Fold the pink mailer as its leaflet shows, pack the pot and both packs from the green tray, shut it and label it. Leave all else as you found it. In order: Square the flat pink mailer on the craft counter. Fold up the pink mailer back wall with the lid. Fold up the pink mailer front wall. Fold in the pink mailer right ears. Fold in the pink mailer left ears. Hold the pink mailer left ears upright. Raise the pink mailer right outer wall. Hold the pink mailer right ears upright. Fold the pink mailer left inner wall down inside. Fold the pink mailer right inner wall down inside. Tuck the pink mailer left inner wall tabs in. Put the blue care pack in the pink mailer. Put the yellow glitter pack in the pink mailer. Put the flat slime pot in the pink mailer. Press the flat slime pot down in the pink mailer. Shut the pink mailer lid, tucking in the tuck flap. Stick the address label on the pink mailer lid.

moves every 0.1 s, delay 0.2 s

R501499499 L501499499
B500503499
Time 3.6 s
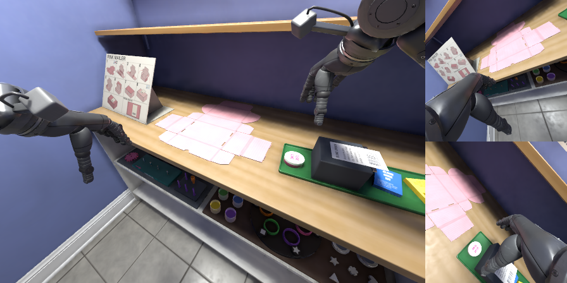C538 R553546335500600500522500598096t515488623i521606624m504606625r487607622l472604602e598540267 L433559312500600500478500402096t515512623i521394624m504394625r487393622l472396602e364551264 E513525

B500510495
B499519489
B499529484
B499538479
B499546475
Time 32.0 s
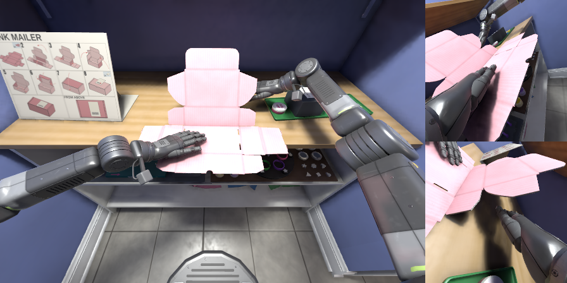C549 R543603386487598517408481534028t555604574i526641600m504653601r482645598l460624584e583567297 L470616326531594514429533437029t556396574i526356597m504348604r482357599l460376585e371579263 E500540

R520489474497507497500l500501499 L498498498l500501500
R530486460495511495500l500501499 L498493498m499508507r499507506
R534486447495511496500 L500488500m499506506r499505505
R529491439497508500500l500501498e553497449 L502485503498501502500m500505504
R519500435499503504500i500501499e547500445 L505484507499504503500m500499498r500498498
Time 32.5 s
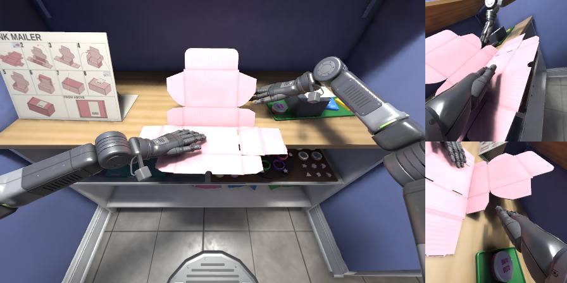C549 R556598369496599513413490548028t555604574i526642600m504653601r482645598l460623585e605565282 L470612325530595511429530436026t556396574i526356597m503355610r481363605l460378585e371577264 E500540

R512508431499500507500e542502439 L507485511499509505500m501492492r501493493
R507513429500498510500i500502497l500501499e537499435 L509485515499513507500m501491491r501492492
R504514430501498511500i500501498l499502498 L511485517500515507500m501494493r501494494
R502518431501496512500 L512485518500516507500
R499522434502492513500i500500499l499502498 L512485519500515507500
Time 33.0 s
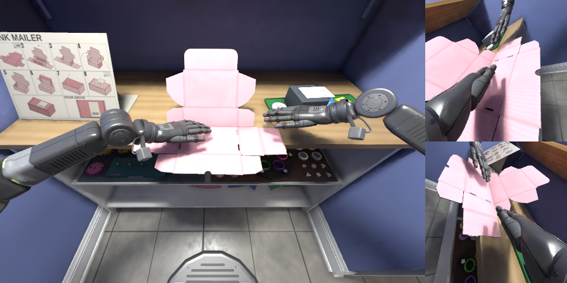C549 R562602335484598514416479550028t555604574i526641600m504653601r482645598l460623586e626564250 L474605332522597506417522448029t556396574i526356597m504348603r482356598l460377585e378574275 E500540

R495527441503487515500 L511486518500514507500
R492531450504483517500i500501499 L510488516500513506500m500499500
R489534456506480519500i501504495l500499500 L509488516500512506500
R481538461507479520500l501499501 L510487517500513506500
R473540468506480519500 L511487518500514507500
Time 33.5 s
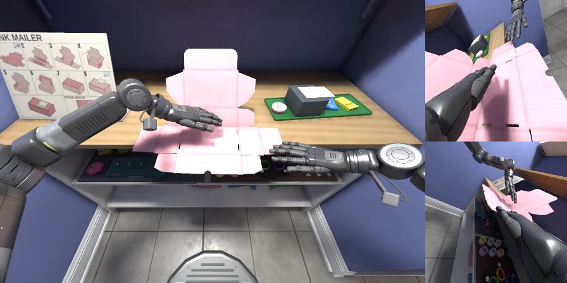C549 R559616306456589512415454527028t555604574i526640601m504653601r482645598l460624584e631559230 L479599341511599501405511471030t556396574i526356597m505346601r482355597l460377585e391569289 E500540

R462539480504487512500l500500501 L511486518501514507500e533482522
R457534492 L511486517501514507500
R469519498 L506491510500509504500
R487507499l500500499
hold
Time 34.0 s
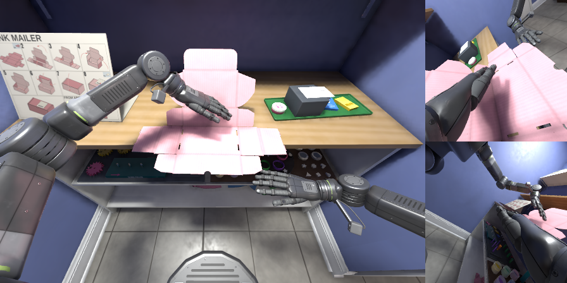C549 R541633297439579507422438509028t555604574i527641601m504653601r482645598l460623585e627575238 L484593349500600500400500494030t556396574i526356597m505346602r482355597l460377585e406562298 E500540

Rl500501498
Rl500501499
hold
R499499500l500502498
R498499500l500502498
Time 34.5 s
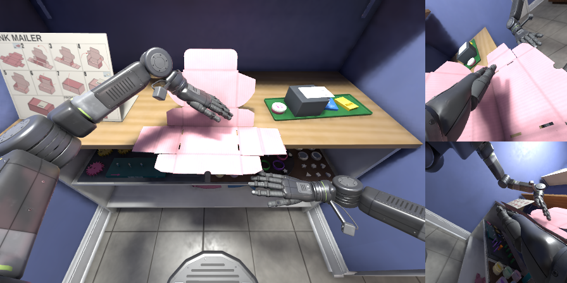C549 R541633297439579507422438509028t555604574i527641601m504653601r482645598l460623586e627575238 L484593350500600500400500494030t556396574i526356597m505346602r482355597l460377585e406562299 E500540

L498499499
hold
hold
Rl500499500
hold
Rl500499501 Lt503502501i500502502m500501500
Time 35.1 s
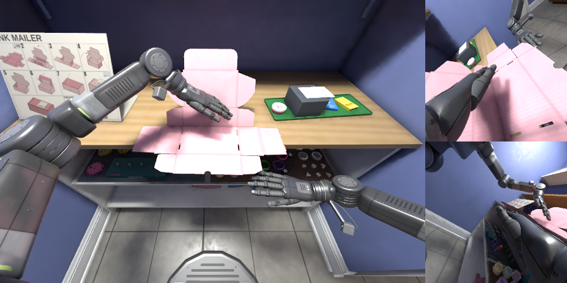C549 R541633297439579507422438509028t555604574i527641601m504653601r482645598l460624584e627575238 L484593350500600500400500494030t556396574i526356597m505346602r482355597l460377585e406562298 E500540

Lt518519511i500510510m500507506r501509508l500501502
Lt521547530i499521519m501521516r502547523l502519515
Lt501575543i498527521m502532518r506590505l511562515
Lt458590540i498526517m502534515r507589466l517579485
Lt442573522m501524509r505555450l514559461
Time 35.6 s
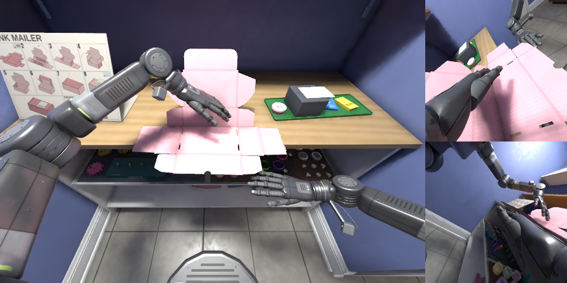C549 R541633297439579507422438509028t555604574i527641601m504653601r482645598l460623585e627575238 L484593350500600500400500494043t576424592i526370611m505360613r483385616l462389595e406562298 E500540

Lt458541506i499510505m500515504l511523464
Lt482520497l505502485
Lt490507498r500500494l502500494
R490499499e498508500 L499504498t493504499l501499496
R473499498e494517503 L497512496501501500500r500500498l500500498
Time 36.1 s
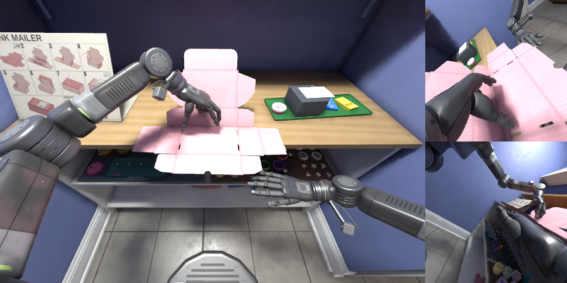C549 R541633297439579507422438509028t555604574i527641601m504653601r482645598l460623585e627575238 L484593350500600500400500494096t521510624i524395625m506393625r490460570l479461564e406562298 E500540

R460498496e491524506 L496517495500502500500r500500499l500500498
R457497497500501500500e490523509 L496516496500502500500l500500499
R455498497e489520514 L498513497
R453497497500501500500 L499510499
R457494496500501500500 L499509499
